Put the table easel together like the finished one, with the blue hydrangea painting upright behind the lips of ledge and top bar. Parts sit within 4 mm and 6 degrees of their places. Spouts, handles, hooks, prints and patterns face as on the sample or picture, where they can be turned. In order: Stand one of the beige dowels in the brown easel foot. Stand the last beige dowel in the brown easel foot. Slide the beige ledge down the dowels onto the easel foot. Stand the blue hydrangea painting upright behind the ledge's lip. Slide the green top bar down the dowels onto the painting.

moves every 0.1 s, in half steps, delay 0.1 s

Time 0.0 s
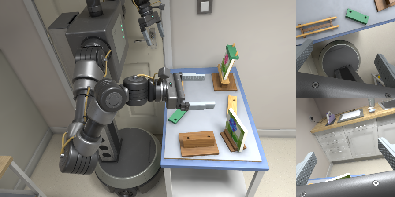C542 R533611375599514504503506400110e429644346 L496633502525592471444490418110e462520560

hold
B500500497
B500500488
B500500475
R498500499 B500500461
B500500450
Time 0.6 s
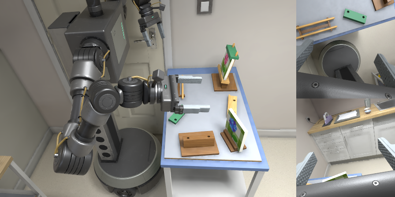C542 R528611370599514500499506400110e424644346 L496633498524592470440489420110e464520559

R495500497 B500500440
B500500433
L500500500 B500500425
B500500420
R497500499 L499500498 B500500418
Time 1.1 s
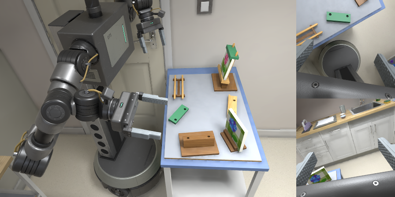C542 R494611348596514477476506403110e390645349 L493633480516592465424490436110e475520547

B500500418
B500500419
B500500423
R501498502 B500500429
B500500437
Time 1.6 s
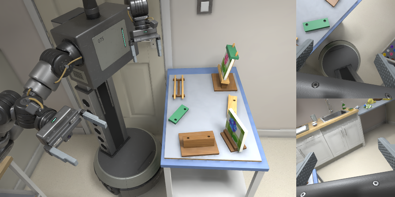C542 R447612333586514451450506414110e348645363 L484633460506592462409490460110e486520529

B500500446
R503500500 B500500457
R504500501 B500500468
L502500504 B500500481
hold
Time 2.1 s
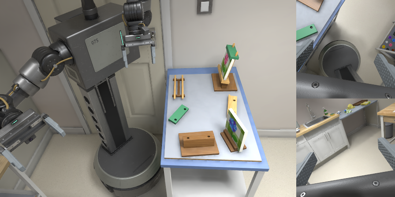C542 R420612331577514438436506423110e324645378 L476633450500592462404490476110e489520517

R504498501
hold
hold
hold
hold
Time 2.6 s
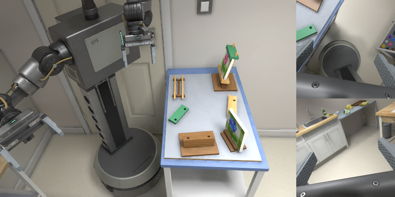C542 R419611331577514437436506423110e323644379 L476633450500592461403490476110e490520516

L504498501503502500460
L512498501507502500460e531506495
L522500503517504500460e557512489
L531508507524508500460e573520480
L543520516532510500460e583530468
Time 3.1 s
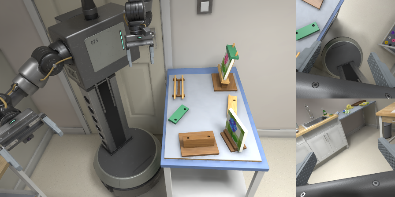C542 R419611331577514437436506423110e323644378 L479632450499595468403492477078e495521515

L550534526534512500466e592540457
L554552538537512499500e600552445
L554566548537512499500e600564441
L553578557536510498500e581564440
L552584558533510499500e555556443
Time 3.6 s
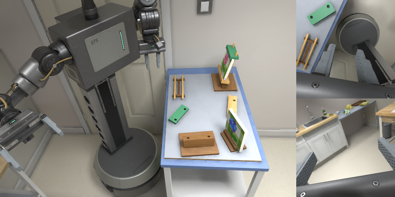C542 R419611331577514437436506423110e323644378 L491644458497600498401497486037e518532504

L548586563530510499500e537552443
L544586565528508498500e546564445
L542586566528508498500e561582445
L542586566527508500500e572600450
L540586568526508498500e573610456
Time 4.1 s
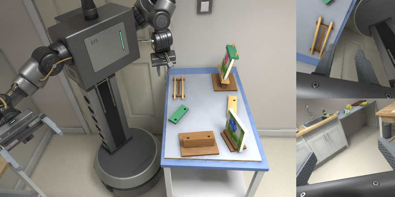C542 R419611331577514437436506423110e323644378 L503665474499597524400500493037e532549491

L537586570526508498500e568616462
L533586572526510498500e565630470
L533584572526510498500e563636480
L530582575527508500500e548632485
L531580578527508500500e534630490
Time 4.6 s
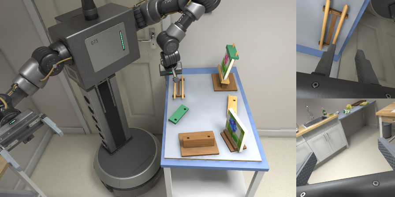C542 R419611331577514437436506423110e323644378 L511687492501590545400501501037e549579482

L526576582530510499500e522624489
L522570584530510499500e508608486
L516558578528510498500e495590482
L512546567526508498500
L507532549520506499500
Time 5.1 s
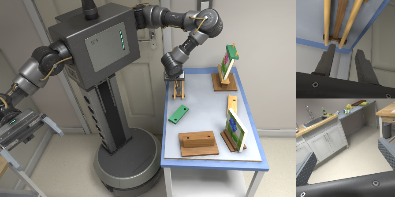C542 R419611331577514437436506423110e323644378 L517704511506576565400500509037e555607479

L504520532513504499500
L502508514
L501502506
hold
hold
hold
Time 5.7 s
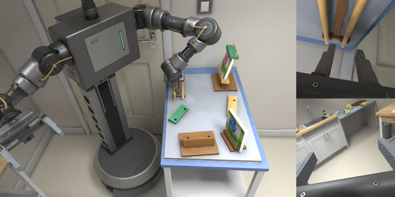C542 R419611331577514437436506423110e323644379 L518708517508570571401500511037e554616478

L500508503
L501518506
L501532508
L500542510
L501544513
L501540513
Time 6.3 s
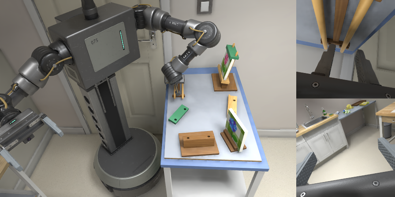C542 R419611331577514437436506423110e323644379 L518713518508570571401500511037e554621479

L501528508500502500500
L499518504500502500464
hold
L500504500
hold
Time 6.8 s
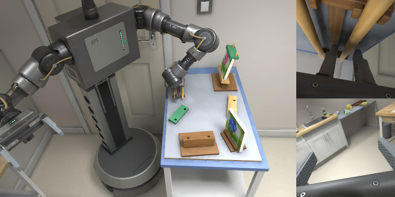C542 R419611331577514437436506423110e323644379 L518720520508570571401500512021e553627479

hold
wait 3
L500496500
L501488498
L503474492497500500500
L504462483492500501500
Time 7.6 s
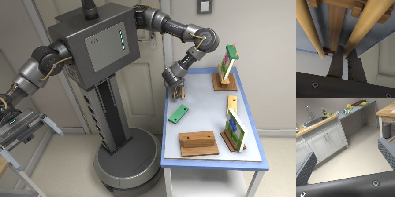C542 R419611331577514437436506423110e323644379 L518719520509570571401500512010e553626479

L509452467483500503500
L513450450477502506500e521416519
L518450429468502507500e516406529
L519454418464502506500
L518458412462502505500
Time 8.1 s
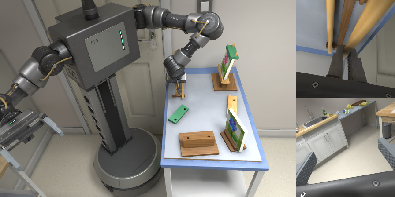C542 R419611331577514437436506423110e323644378 L521708510507581559401499513010e557609483

L518460408461504507500
L517464407461504507500
L513468404461502507500
L512472403461502507500
L511474400459502506500e511472540
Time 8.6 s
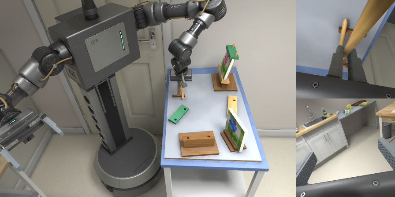C542 R419611331577514437436506423110e323644378 L525698487503596529401498516010e561593494

L511476400459504506500e511480537
L509476401459504506500e510490534
L506478401461504507500e515500535
L505480403461502507500e514510529
L503484405461502507500e515516528
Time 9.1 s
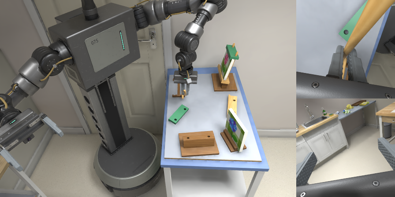C542 R419611331577514437436506423110e323644378 L527692463498600496402499520010e564589503

L501484405458502507500
L498484408459504506500
L496486412459504506500
L494488415461504507500
L494488418460502508500
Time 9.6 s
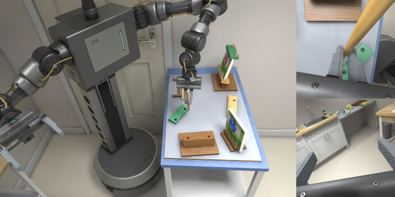C542 R419611331577514437436506423110e323644378 L527688440493593464403501522010e567595508

L491486423458502507500
L489488429458502507500e511556520
L487488435461504507500
L487488439461504507500
L487488449464504506500
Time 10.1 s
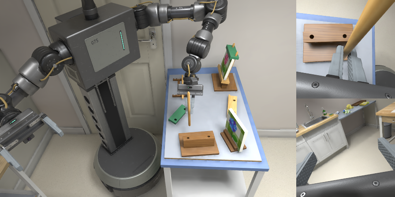C542 R419611331577514437436506423110e323644378 L525684421486575435403503524010e570608512

L486490461467502506500
L490492473475502504500
L492496484485500504500
hold
L497500498497500500500
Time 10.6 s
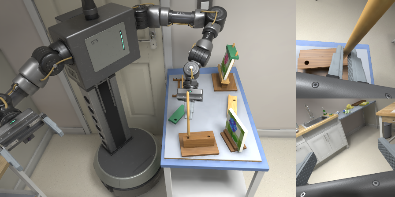C542 R420611331577514437436506423110e323644378 L523682412482557420403505525010e570620516

hold
hold
hold
L500504500
L498508499
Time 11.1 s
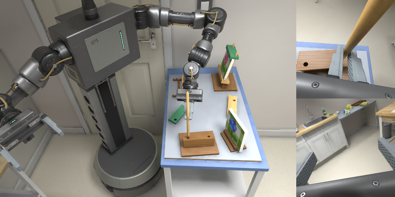C542 R419611331577514437436506423110e323644378 L523682411482556419403505525010e570621516

L498514499
L498518499
L501520498
L500520497
L501524496
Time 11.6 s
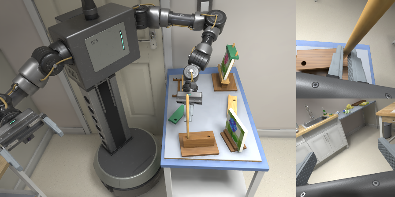C542 R419611331577514437436506423110e323644378 L523686411482556419403505525010e570624516

L499530494
L500542493
L501550491
L501550491e493520483
L501546491506500499500e492516480
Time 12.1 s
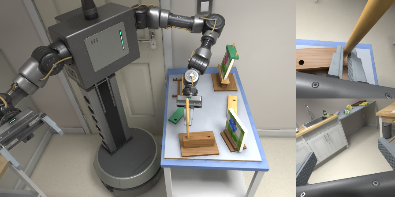C542 R419611331577513437436506423110e323644378 L523691410482555418403505524010e569629515

L500542493
L500540493507500497500
L502536494
L501530496
hold
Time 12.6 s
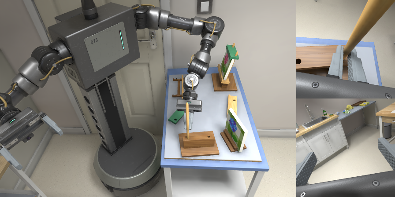C542 R419611331577513437436506423110e323644378 L522695408483556419403506525010e568631513

hold
L501516498503500500500
L499504502500500500521
L499500502
hold
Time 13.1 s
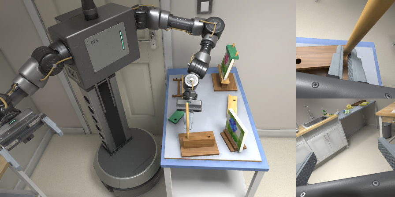C542 R419612331577514437436506423110e323644379 L522695409483555418403506524010e568631513

hold
hold
hold
hold
hold
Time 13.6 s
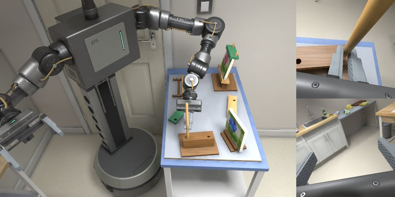C542 R419611331577514437436506423110e323644378 L522695409483555418403506524017e568631513

hold
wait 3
L502496504
L504490512
L508480530503500500500
L510474549506500499500
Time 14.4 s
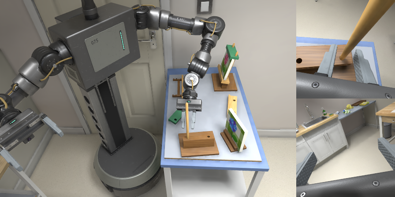C542 R419611330577514437436506423110e323644378 L523694409483556419403506524031e568631514

L512476562511500498500
L510486573520500497500e512446535
L507500573530498496500
L505512572535496495505
L503522573541496494500
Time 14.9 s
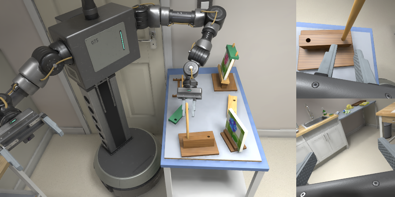C542 R420611331577514437436506423110e323644378 L525690425485565426403505524031e571620523

L504522574542498493500
L505522577542498493500
L505522579542496493500e492446463
L504522581543496494500e488444458
L504520581543496494500
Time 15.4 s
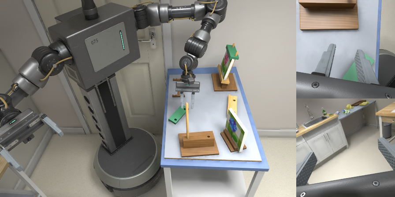C542 R419611331577514437436506423110e323644379 L526695443490587451403502523036e571607519

L506520582543498494500
L506516582543498491500
L506518582542496493500
L505518584542496493500e487492459
L505516584543496494500e491510467
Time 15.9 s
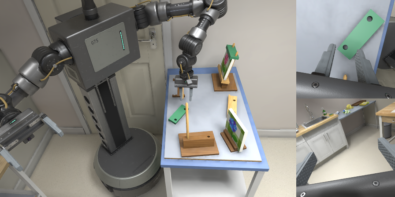C542 R419611331577514437436506423110e323644378 L527700463497599483402500520036e568598509

L503514583543498494500e491510464
L503514583542498493500e489506460
L504514581542498493500e485504455
L504514581542496493500e483508454
L504512578541496494500e486516461
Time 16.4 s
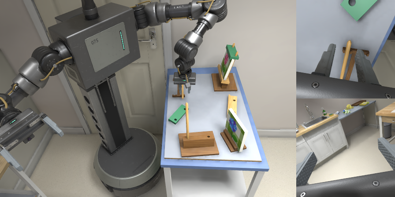C542 R419611331577514437436506423110e323644378 L528703484502598519402499518036e565600501

L504510578541496494500
L504510578542498493500e482522453
L504510578542498493500e478524451
L503508573541496494500
L502508567536496494500
